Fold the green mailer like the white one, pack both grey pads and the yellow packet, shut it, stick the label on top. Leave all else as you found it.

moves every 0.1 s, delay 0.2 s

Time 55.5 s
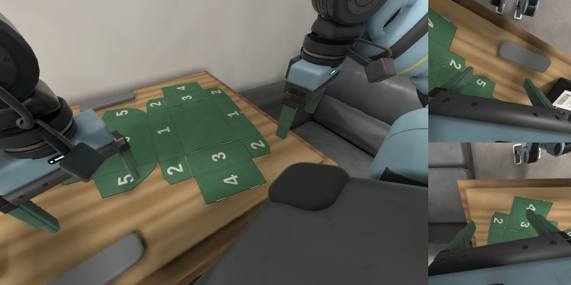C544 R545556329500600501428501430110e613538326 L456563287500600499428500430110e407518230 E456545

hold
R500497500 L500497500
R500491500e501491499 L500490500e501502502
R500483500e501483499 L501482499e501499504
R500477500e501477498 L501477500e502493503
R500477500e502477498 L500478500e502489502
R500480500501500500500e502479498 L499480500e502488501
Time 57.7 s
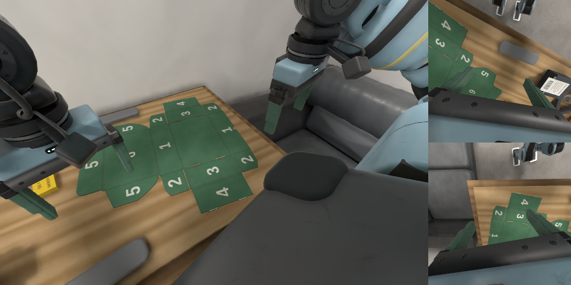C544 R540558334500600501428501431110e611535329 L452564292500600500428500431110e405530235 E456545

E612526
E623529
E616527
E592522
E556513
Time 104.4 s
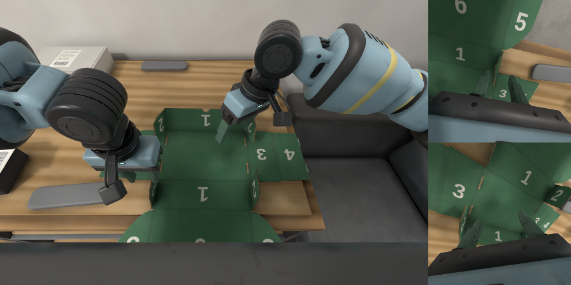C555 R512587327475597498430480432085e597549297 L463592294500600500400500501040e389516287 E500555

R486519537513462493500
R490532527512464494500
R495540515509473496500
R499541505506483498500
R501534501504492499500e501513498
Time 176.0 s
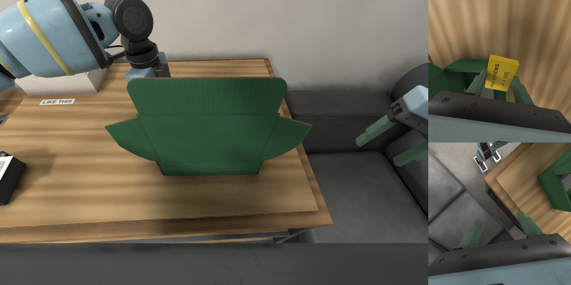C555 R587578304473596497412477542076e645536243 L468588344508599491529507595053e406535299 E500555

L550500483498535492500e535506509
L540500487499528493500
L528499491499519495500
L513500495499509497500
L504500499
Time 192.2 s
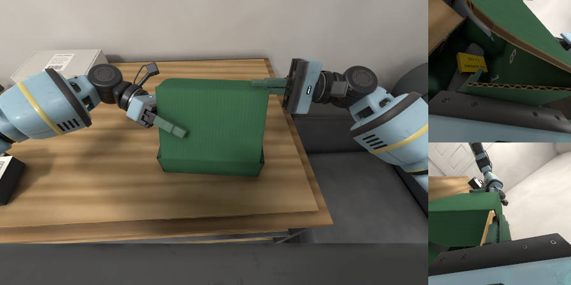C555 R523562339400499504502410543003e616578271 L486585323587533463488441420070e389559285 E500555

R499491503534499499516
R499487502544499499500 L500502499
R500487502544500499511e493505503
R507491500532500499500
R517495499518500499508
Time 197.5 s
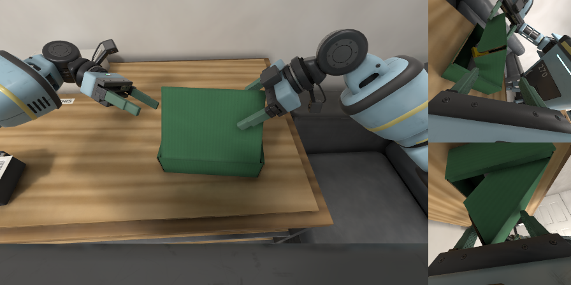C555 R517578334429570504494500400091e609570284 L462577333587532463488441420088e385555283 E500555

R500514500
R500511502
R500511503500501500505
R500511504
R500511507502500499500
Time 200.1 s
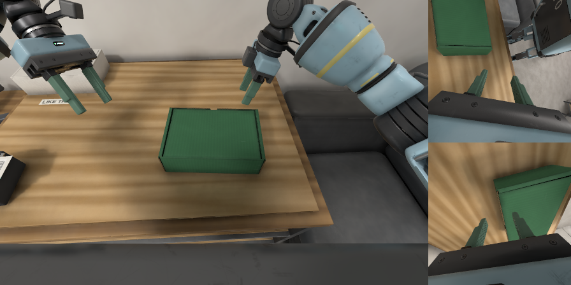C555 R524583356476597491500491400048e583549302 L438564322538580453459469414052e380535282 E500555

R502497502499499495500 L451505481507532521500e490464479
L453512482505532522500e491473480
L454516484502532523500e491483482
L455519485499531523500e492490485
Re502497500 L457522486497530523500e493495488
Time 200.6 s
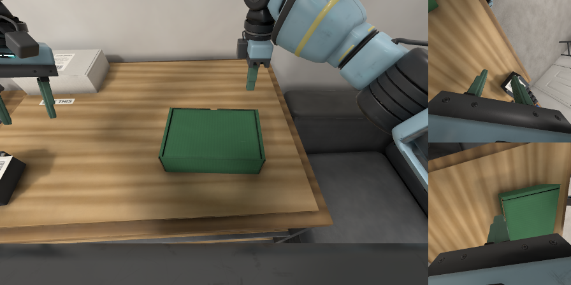C555 R527579358500599486500486401000e572540305 L411564311477590463428459444052e375516272 E500555

R500500500 L461525488496527523500e494501492
L465528491496523521500e495507496
L475528495497514513500
L486525498
L494515499
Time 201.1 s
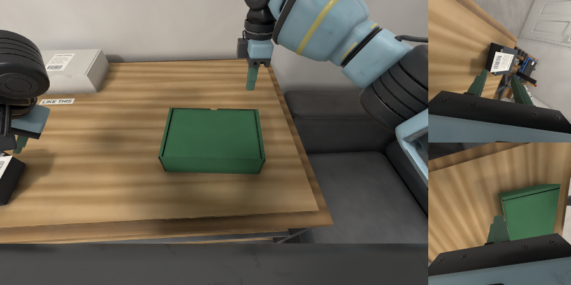C555 R527579358499599486500486401000e572539305 L389576304428568486433427487052e371514267 E500555

hold
hold
hold
L488513499
L476526498500499500494
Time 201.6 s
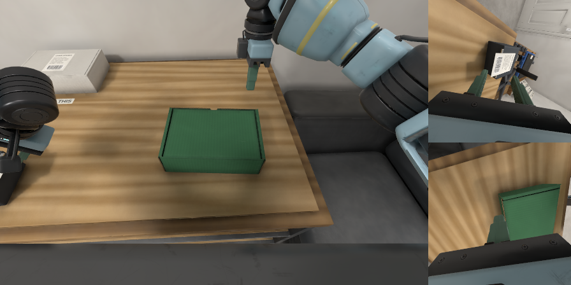C555 R527579358499599486500486401000e572539305 L385583303425565488435424490052e370518266 E500555

L471528497
L475523497
L485513497
L495504499
hold
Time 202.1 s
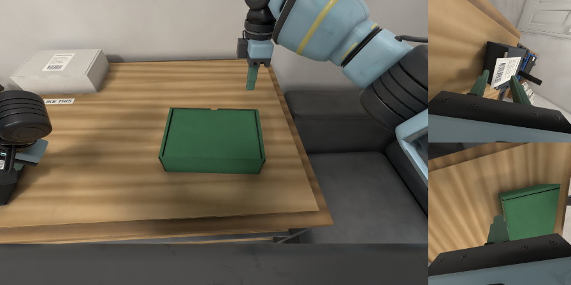C555 R527579358499599486501486401000e572539304 L374595302425565487435424490046e366524261 E500555

L501500500500501500460
L501500500500501500460
L500500500500500500462
hold
hold
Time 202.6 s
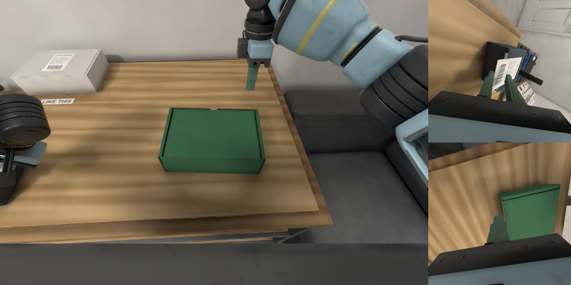C555 R527579358499599486500486401000e572539304 L374595302426566488435425490018e365524260 E500555

hold
L496502500
L497497500
L498489500
L504474500
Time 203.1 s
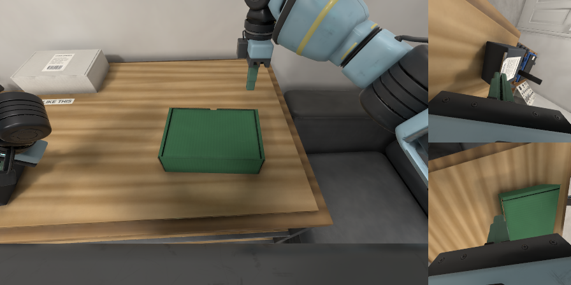C555 R527579358499599486501486401000e572539305 L374594302425565488436424490002e365524261 E500555

L511461501
L509460501e500484494
L503469500e501482494
L499484500e501487496
L499495500
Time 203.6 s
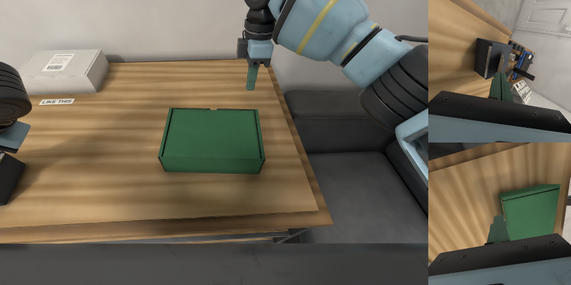C555 R527579358499599486501486401000e572539305 L376578302425565488435424490000e365519258 E500555

hold
hold
L525493506500510496500
L550486511500520492500e510491514
L561483513500524492500e515486519
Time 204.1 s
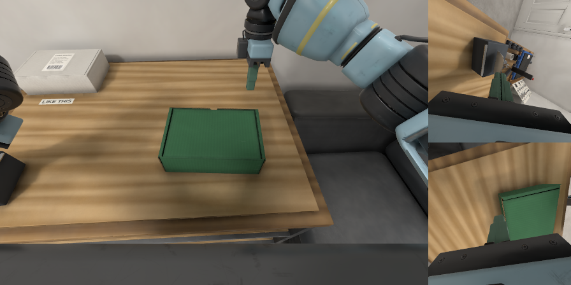C555 R527579358499599486501486401000e572539304 L377575303426566489435425491000e365516257 E500555

L561484513499525493500e519481521
L560484513500526494500e523478521
L561483512501526495500e526478521
L561484512501525497500e527480522
L562485513502526498500e531481522
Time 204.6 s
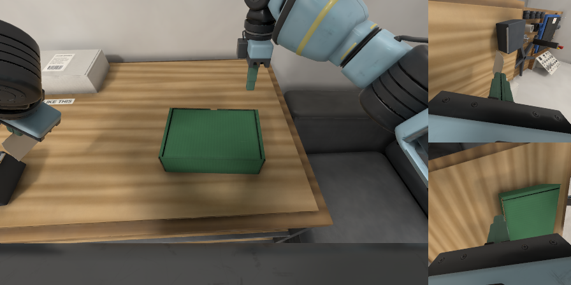C555 R527579358499599486501486401000e572539305 L410566309437575521429434524000e374508267 E500555

L563490513503526498500e533483522
L563495513503526499500e536487523
L564502513504526501500e540490525
L563509513505525502500e542496526
L563513512506525502500e543501526
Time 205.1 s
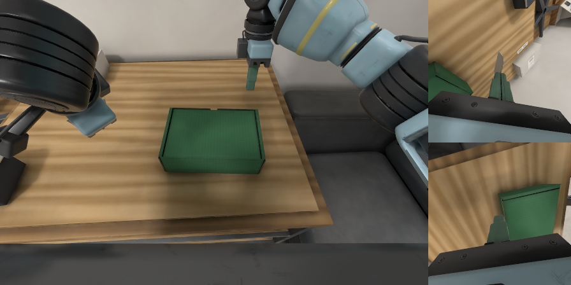C555 R527579358499599486501486401000e572539305 L440560315455575548443434550000e392498279 E500555

L563515512507525503500e546503524
L562516512508525504500e547506521
L562516512509524505500e548509519
L560514511509523505500e547510515
L555513510509521505500e545509510
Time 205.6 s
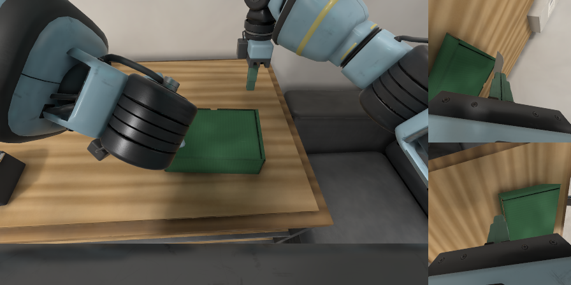C555 R527579358499599486500486401000e572539304 L478568322482565574478424561000e417498292 E500555

L543511508508517504500
L529507505506511503500
L514503503
L504501501501502500500
hold
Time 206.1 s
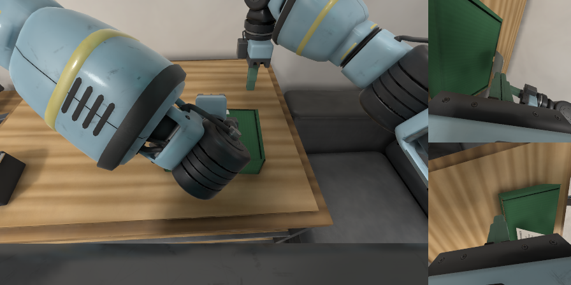C555 R527579358499599486500486401000e572539304 L500573325501554584500416554000e437502298 E500555

hold
R485502488e500497501 L498512500
R470505477e499499500 L497524499
R464506473 L497527494
R464506473 L498526490
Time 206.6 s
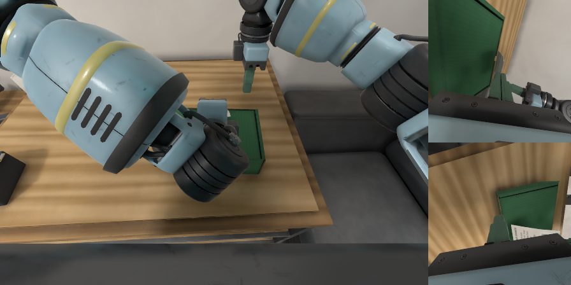C555 R524579356499599486500486401000e572539304 L501575326502553585501415553000e438504298 E500555

R464506473e488499501 L500524489
R466509475e487497501 L500520492501501500500
R475519481 L500516494
R484530488 L499513496
R493525495 L500507498
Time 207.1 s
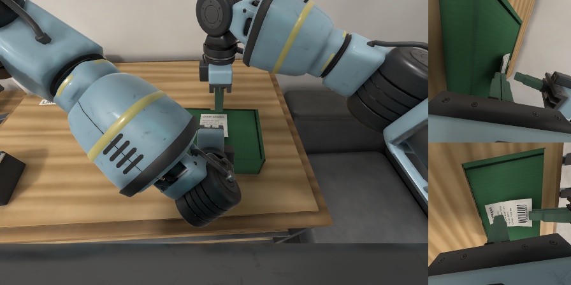C555 R505583342500599487500487401000e567540305 L500589321503553585502415553000e443513302 E500555

R498514498
R500510500
R500510500 L500501499499500501514
L500498501
L500495502e499493498
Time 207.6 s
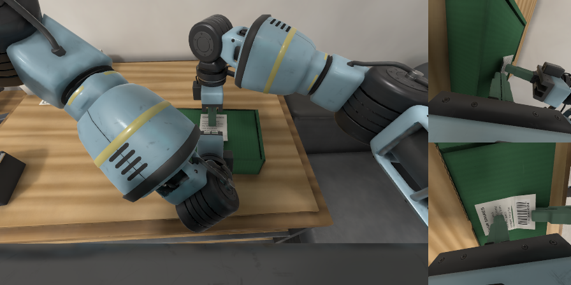C555 R501594338499599486501486401000e565546305 L500592320503552585501415552000e445516302 E500555

L500496502e501495498
L500498498e502499499
R500506500 L500499486e505500500
R500505500 L497498475498501500500e505500499
R500498498 L484490481492506503500e476481496
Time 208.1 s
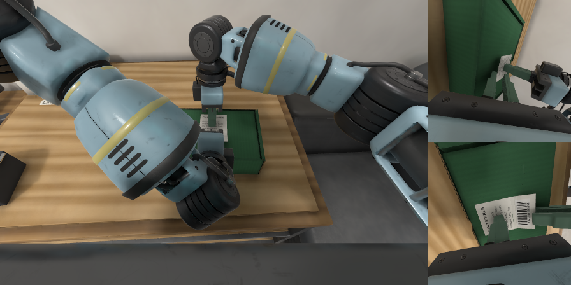C555 R501594338499599486501486401000e565546305 L500591321503553585502415553014e445514302 E500555

R500492495 L468482493484513506526e436463487
R500493488 L459480503480516507500e413459476
R499498484 L458482508480517507500
R500507488 L462485511481516507500
R500513494 L465487512482515506500
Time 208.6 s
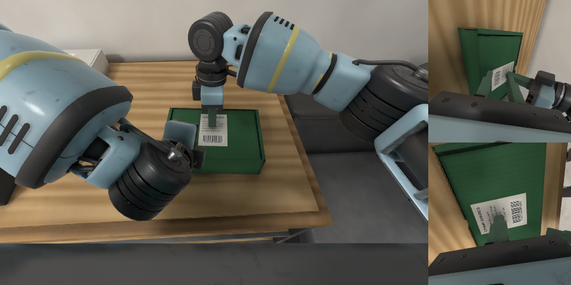C555 R501592335500599486500486401000e567545304 L487584314512572569521430569038e424502296 E500555

R501508497 L467487512483514506500
R501499497 L469488511484513505500e464499474
R501493496 L470489510485513505500e467515483
R500493491 L468489510484514506500e470525490
R500497486e505497500 L466489510483515506500e476530496
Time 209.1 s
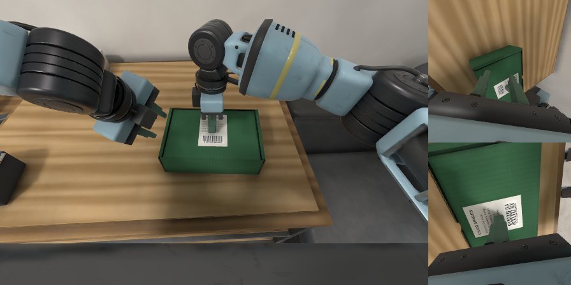C555 R500594332499599487500487401000e569547304 L470577320518589542544454577040e393495278 E500555

R500504486 L472490508486513505500e485524500
R500512492 L487496503493507503500
R500510496
R501497497 L501500500
R500492492 L500500500500500500500
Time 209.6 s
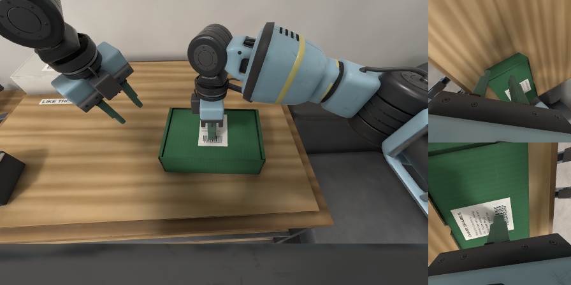C555 R500593327499599487501487401000e571547304 L455572325517597515564477574040e382506275 E500555

R500495486
R500503484
R500512490
R500509496
R500497498
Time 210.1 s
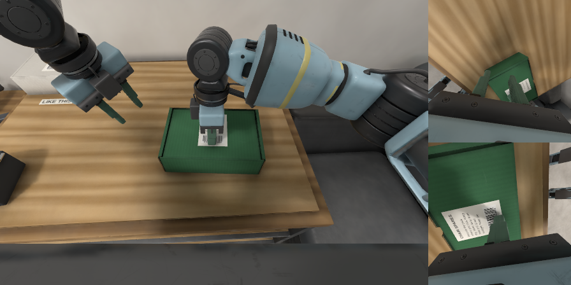C555 R500593321499599487500487401000e573547304 L455572325517597516564477574040e382506276 E500555

R500493493
R499495486 L500500500
R500502485
R500511491
R500508497
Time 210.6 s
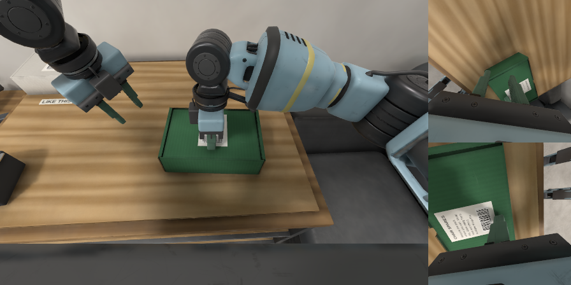C555 R500592318499599487501487401000e574548304 L455572325517597516564477574040e382506275 E500555

R500494499
R504478499499500499540e503485501
R513461500500500500540e512471501
R525456501500500500540e523464499
R536462501500500500534e532465495
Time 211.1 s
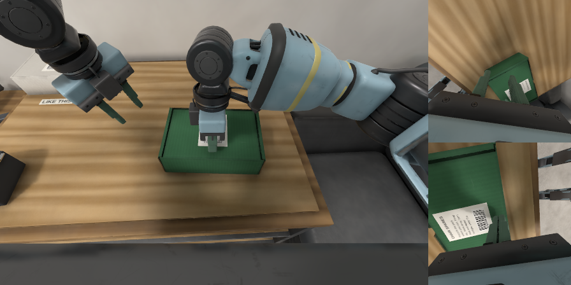C555 R501587315500599486501486401009e575547304 L455572325517597516564477574040e382506275 E500555

R533473501e532472492
R518486500e516484495
Re502496499
R499501500499500499500
hold
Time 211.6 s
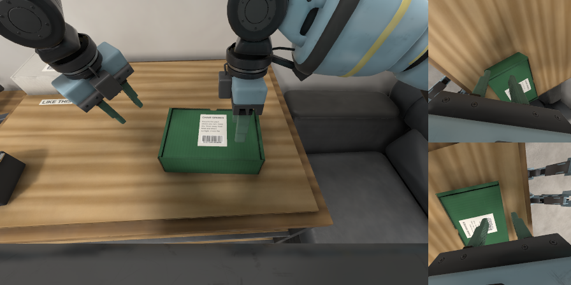C555 R515572315499599487500487401050e588531301 L455572325517597516564477574040e382506276 E500555

hold
hold
hold
hold
hold
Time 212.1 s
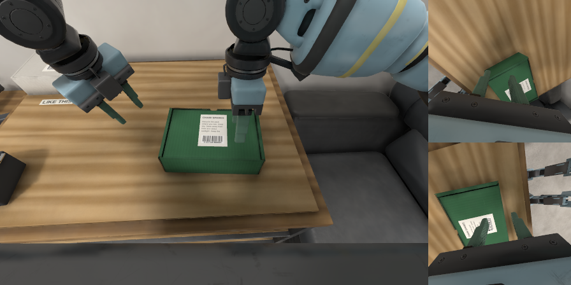C555 R515573315500599486500486401050e587532302 L455572325517597516564477574040e382506276 E500555

hold
hold
hold
hold
hold
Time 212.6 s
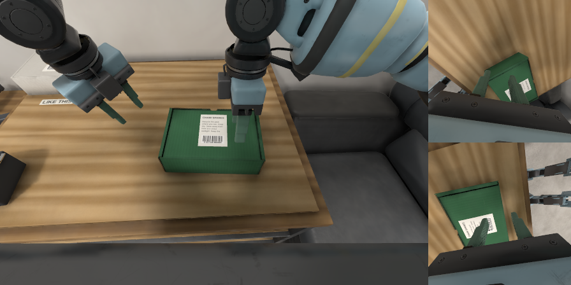C555 R515573315500599486500486401050e587532302 L455572325517597516564477574040e382506276 E500555

done
